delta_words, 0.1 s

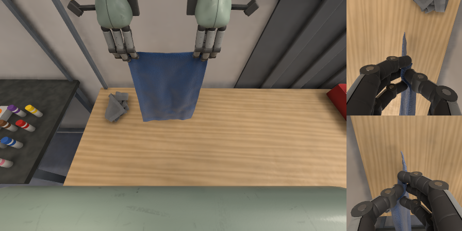R 87 248 371, 0 100 0, 0 0 -100, 2, tips 0 -10 144, 23 0 145, 0 10 148, -23 -2 145. L -131 249 370, 0 100 -1, 0 1 100, 2, tips 0 9 143, 23 1 144, 0 -11 147, -23 0 145. Base. Head 0 57. Camera 1495, 0 84 54, 100 0 0

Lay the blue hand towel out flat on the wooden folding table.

R up 1 near 1 close 2t500508496i500500500m500490496r500499499 L right 1 up 1 tipaway 0 close 2t500493497i500500500m500508497r500501499 B500500500
